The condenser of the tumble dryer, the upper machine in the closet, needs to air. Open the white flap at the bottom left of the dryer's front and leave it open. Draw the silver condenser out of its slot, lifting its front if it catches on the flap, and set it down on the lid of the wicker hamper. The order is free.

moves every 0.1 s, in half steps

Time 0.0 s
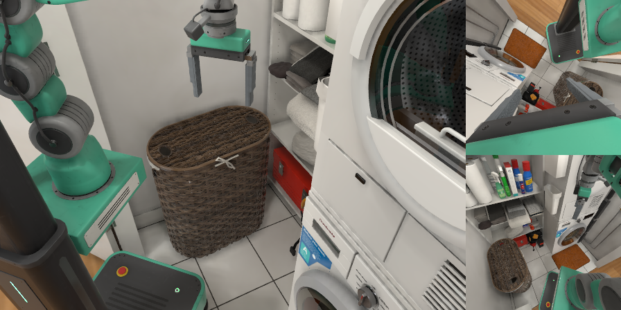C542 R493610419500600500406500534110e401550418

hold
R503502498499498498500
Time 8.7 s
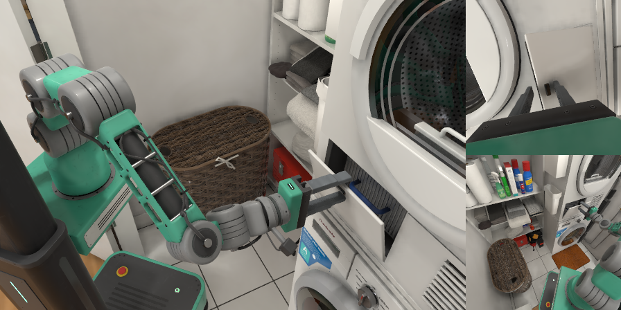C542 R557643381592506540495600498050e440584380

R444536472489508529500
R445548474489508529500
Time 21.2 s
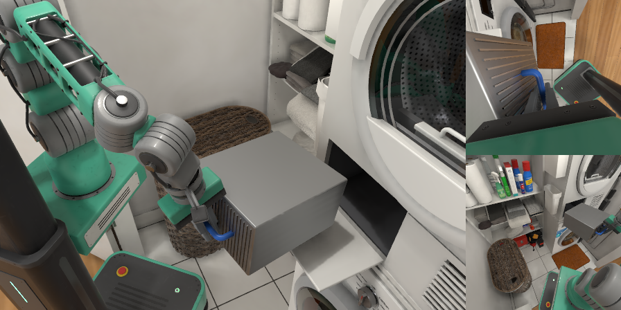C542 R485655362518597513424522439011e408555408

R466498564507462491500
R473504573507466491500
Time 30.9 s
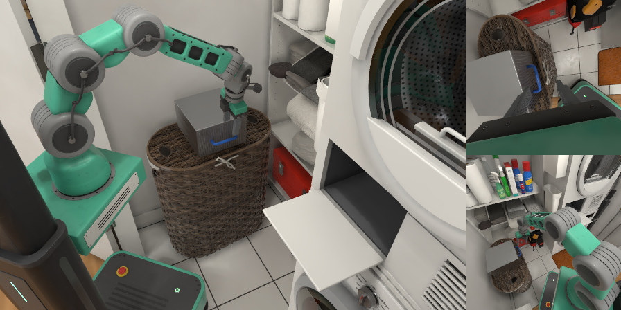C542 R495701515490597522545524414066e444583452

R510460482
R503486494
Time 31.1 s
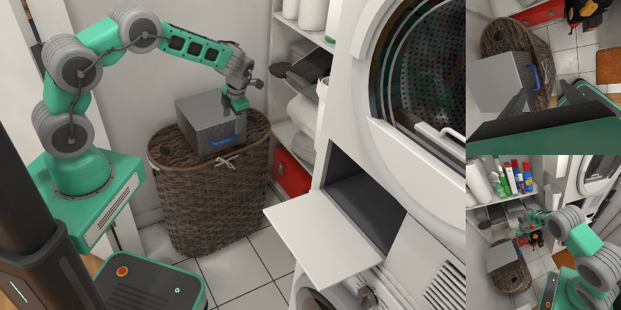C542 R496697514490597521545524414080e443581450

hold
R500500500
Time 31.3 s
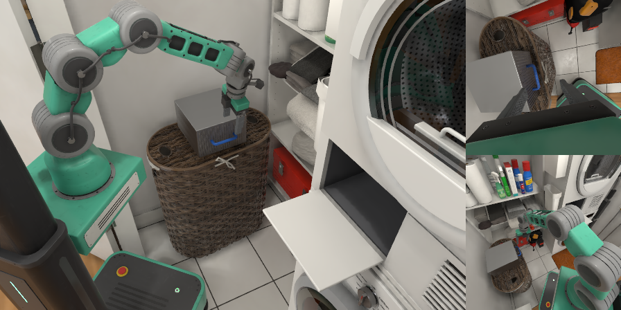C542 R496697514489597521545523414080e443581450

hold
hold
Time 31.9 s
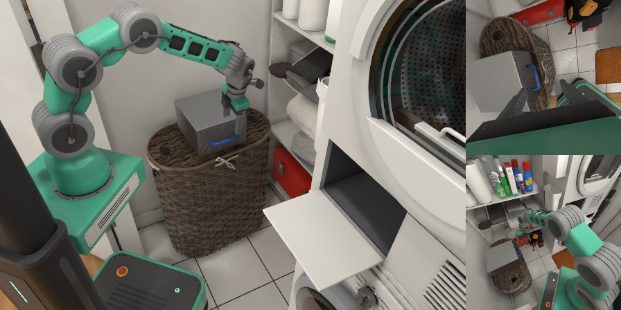C542 R496697514489597521545523414080e443581450

done
